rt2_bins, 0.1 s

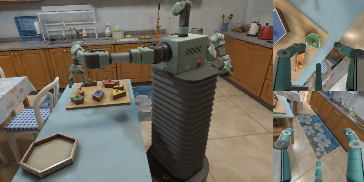R 289 -417 293, 86 31 -40, 30 -95 -9, 142, tips 0 -82 147, 71 41 147, -71 41 147. L 444 617 161, -3 27 -96, -61 76 23, 83, tips 0 55 147, 40 -23 147, -40 -23 147. Base. Camera -785 911 665, 75 -50 -43, -57 -82 -4

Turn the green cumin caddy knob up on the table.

0 128 128 128 128 128 128 0 128 128 128 128 128 128 128 128 128 128 127 122 129 136 130 139 128 125 128 126 129 128 130 129 128 128 128 128
